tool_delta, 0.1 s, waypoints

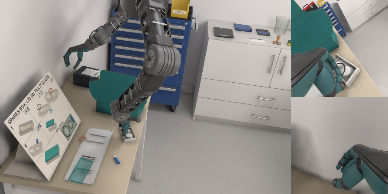R -326 828 1628, -25 93 -28, -96 -21 17, 26, tips 15 27 125, 21 67 125, 4 67 125, -13 68 121. L -10 974 1260, 0 100 -1, -13 -1 -99, 0, tips 17 -38 106, 19 -51 108, 7 -45 63, -10 -43 56. Base. Camera 1017, 4 52 85, 100 -9 0

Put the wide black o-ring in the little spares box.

R501500500500500500501t500500500i501501500m500500500r500500500 L500499500500500500501t501494497i501506496m500500501r500501501 B500500500
